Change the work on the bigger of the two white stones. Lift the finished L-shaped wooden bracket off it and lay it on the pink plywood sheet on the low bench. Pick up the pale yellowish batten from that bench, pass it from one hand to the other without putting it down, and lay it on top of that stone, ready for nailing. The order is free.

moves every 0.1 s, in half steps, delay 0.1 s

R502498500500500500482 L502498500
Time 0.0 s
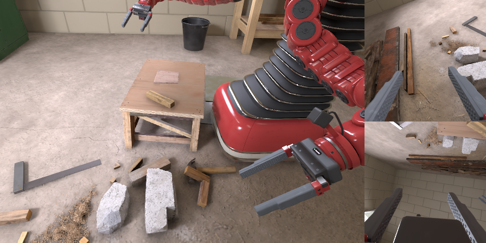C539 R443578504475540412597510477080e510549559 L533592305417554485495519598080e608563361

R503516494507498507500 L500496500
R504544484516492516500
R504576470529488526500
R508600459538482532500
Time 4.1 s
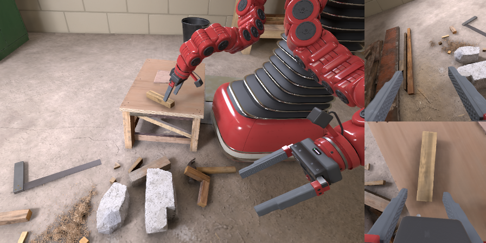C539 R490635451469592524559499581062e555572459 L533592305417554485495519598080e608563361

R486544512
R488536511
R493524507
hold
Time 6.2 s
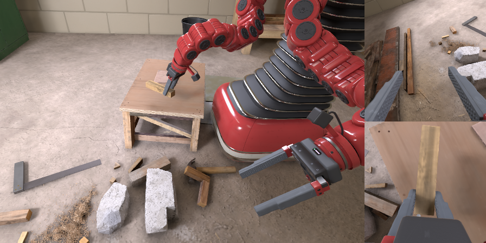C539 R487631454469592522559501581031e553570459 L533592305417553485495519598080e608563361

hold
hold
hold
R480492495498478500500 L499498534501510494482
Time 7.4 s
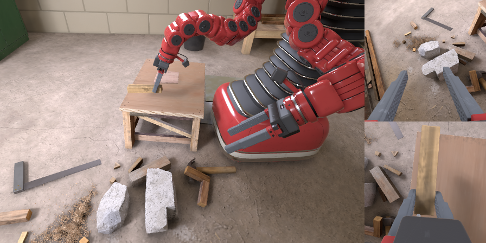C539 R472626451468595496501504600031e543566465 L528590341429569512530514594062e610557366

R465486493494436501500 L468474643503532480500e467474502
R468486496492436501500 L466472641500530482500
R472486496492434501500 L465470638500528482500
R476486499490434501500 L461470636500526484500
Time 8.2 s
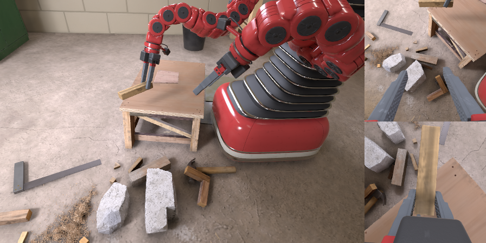C539 R463623449480593469436511576031e525564479 L515582383450582529557506582062e595545366

R490486503490434499500 L432506626496522487500e366500522
R491486505492434499500 L425518617494520487500e362508533
R493486507494436501500 L422530610493520489500e360518545
R497488510496436501500 L419544602493518489500e367528558
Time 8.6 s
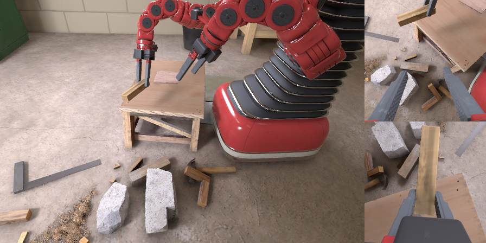C539 R460621449494591460412514546031e512559490 L504583404461586532567503574062e574543369

R501488510496436501500 L416554593493518489500
R502488514497436504500 L416558585491516491500
R502486514499438506500 L418558580491514493500
R504484515499438508500 L430552569491512495500
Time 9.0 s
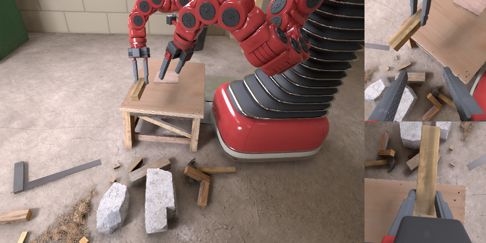C539 R460619450510591459401513504031e498548500 L488593422472590533576499565062e552548379

R503480510499438510500 L442544557493510495500
R503480510498438512500 L463528535
R507482509498436514500
R509484509498436514500 L495504505496500501500
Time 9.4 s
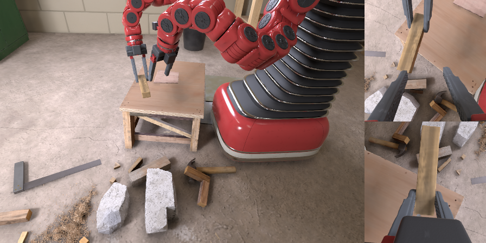C539 R460617452519591464405507469031e490540499 L479600431477592532579498561062e538551391

R509486509498440514500 L500500502
R507490507499458510500 L500498502498500502500
hold
R504496503500492502500
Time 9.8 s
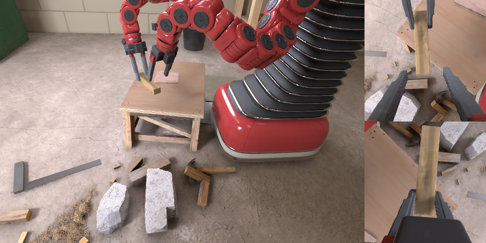C539 R461615453523592469419500441031e488537496 L478600431477592531579500561062e538551392

hold
R502498502
hold
L502498500
L497508504
L490528511
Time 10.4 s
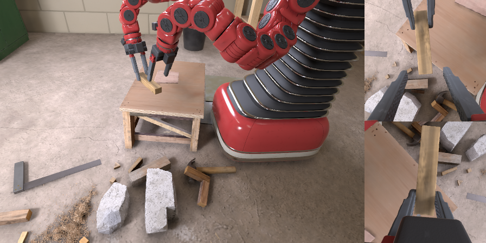C539 R461615453523593470420500439031e488537495 L478600431476592531579500561062e538551391

L485544518
L485552520
L487548518
L490540515
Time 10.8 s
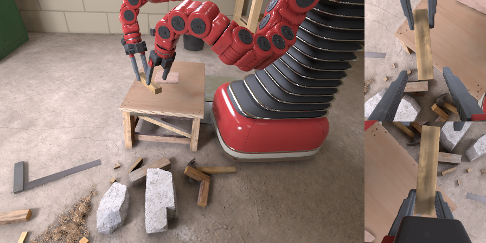C539 R461615453523593470420500440031e488537495 L477606433477592531580500561062e537555395

L490532513
L492530511
L495524507
L499514506
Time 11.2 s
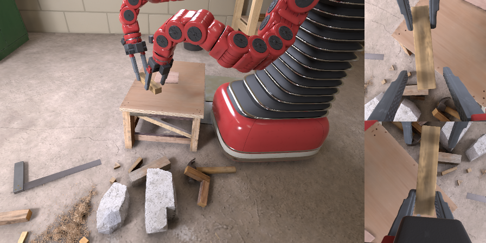C539 R461615453523593470420500440031e488537495 L475613435477592531580500561062e536558398

hold
hold
L500498502500500500460
L500498502500500500460
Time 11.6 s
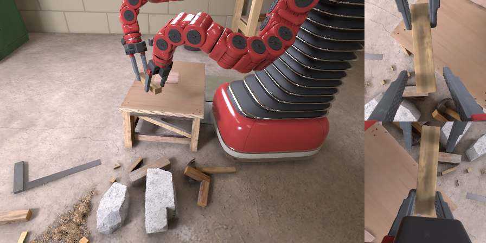C539 R461615453523593470420500440031e488537495 L474615436477592531579500561062e536559398

L500498502500500500460
L502498500500500502460
L502498500500500502462
hold
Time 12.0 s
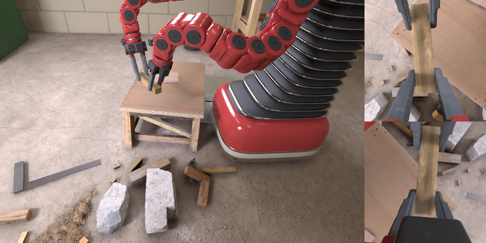C539 R461615453523593470420500440031e488537495 L474615436477592531579500561031e536559398

R502496502498500498500
hold
hold
hold
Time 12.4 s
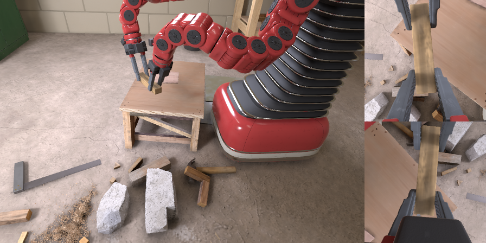C539 R461615453523593470420500439031e488537495 L474616436476592531579500561031e536559398

hold
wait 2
R502498500500500500531
hold
hold
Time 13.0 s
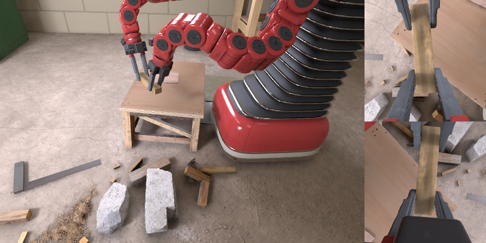C539 R461615453523592469421500439031e488537495 L474616436476592531579500561031e536560398

hold
hold
hold
R499482506
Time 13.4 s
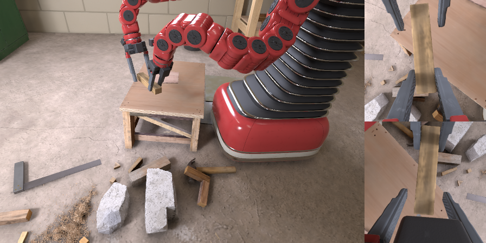C539 R461615453523592470421500439062e488537495 L474616436476592531579500561031e537560398

R492454515e494474515
R483430532500506500500e489452535
R476416555502516500500e490440557
R471424577504530501500e493432578 L497504494500492498500
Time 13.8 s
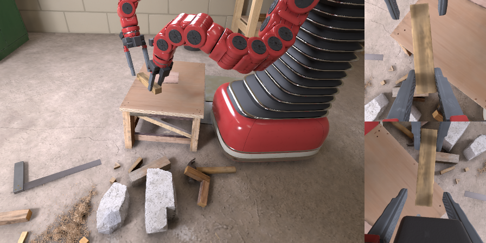C539 R459608456522593469419500441062e487534498 L474616436476592531580500561031e536560398

R468450597504546501500e503444597 L491524477503474494500
R470476613506558499500e510454604 L486544458503454490500
R471490625506564497500 L483556447505442491500e510536501
R474496632505564497500 L484558439503438490500e514542502
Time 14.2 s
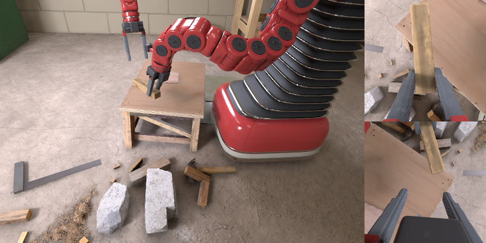C539 R454600469514593467408500460062e487523512 L473619433476592529572497570031e537561398

R475498636503558496500 L488560438503436492500
R483498641501552494500 L491560434503436494500
R487498641497544494500 L493562432501434496500
R490500642495538493500 L498562429498434498500
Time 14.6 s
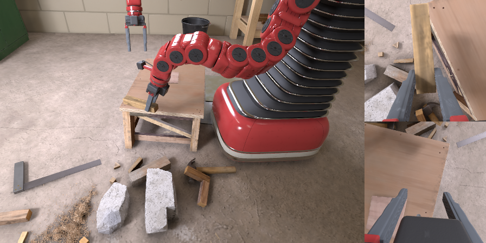C539 R449600495504594466400504497062e491519530 L470631421471593521538491592031e539567399

R493500640493534493500 L504562426496434497500
R495498641491532495500e516506601 L508560424494436497500e514516502
R495494641490534499500 L515558423492436497500e513524506
R493490636489536505500 L517554422490434497500e511526510
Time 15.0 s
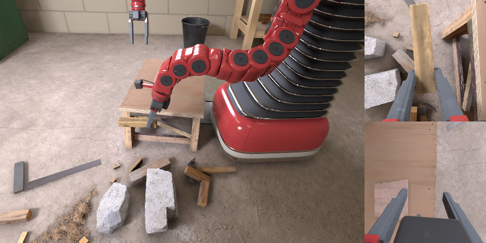C539 R448600518500592461402507517062e494520547 L471642409468594508501491600031e542571399

R490484634488540511500 L523552424490434497500
R487480623490540515500 L526546429490434497500
R487478607492538515500 L528540431490436499500
R491482580494530513500 L529532433492436501500
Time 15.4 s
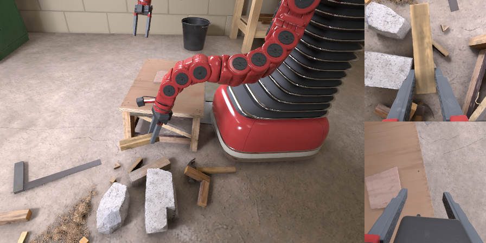C539 R445598540485589457408504539062e501520565 L474651397470595492463497593031e543575400

R494488546497520510500 L531528436494434501500
R497494522 L530522442494434501500
L530516446494434501500
L531512448494436503500
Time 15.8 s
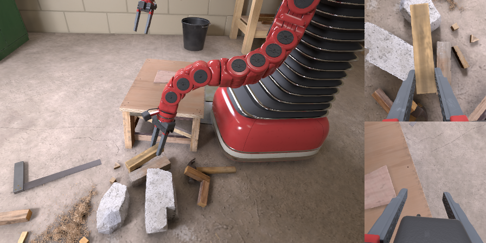C539 R444596548476588458413500549062e507520571 L479656386476595478431499573031e544577401

L533510448494436503500
L535510448494436503500
L533508450494436503500
L530506458494446501500
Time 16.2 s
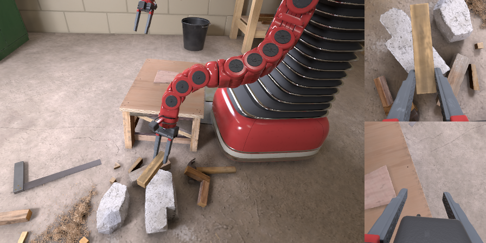C539 R444596548476588458413500549062e508520571 L484658378484594469412500547031e542578403

L522502475496464501500
hold
hold
hold
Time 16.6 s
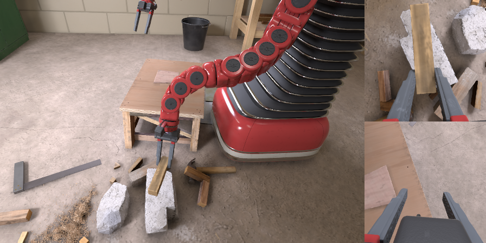C539 R444596548476588458413500549062e508520571 L488660373491593464403500523031e540578404

L500498500
hold
hold
L500496500
L500494500
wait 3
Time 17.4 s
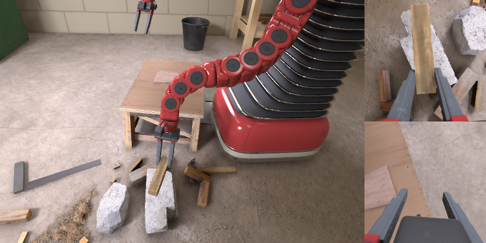C539 R444596548476588458413500549062e508520571 L488659373491593464403500523031e540578404

L500498500
R502506500e496510499 L500506500e493504505
R502522500e496526499 L500522500e493518505
R500538500e496542499 L500536500e495536503
R500544500e496548499 L500542498e498546502
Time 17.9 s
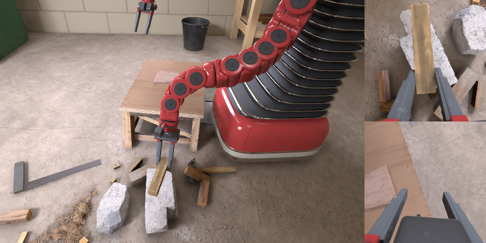C539 R444597548476588458413500549062e508521571 L487661373491593464403500523031e539579404

R500538500e496542499 L500536498e500544502
L500520500500500500500e497526506
R502508500 Le498512502
hold
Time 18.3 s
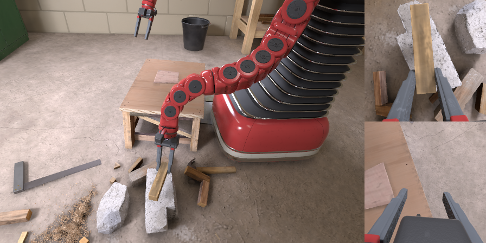C539 R444604548476587458413500549062e508528571 L487667373491593464403500523031e539585404

hold
hold
L502502500
L502518502
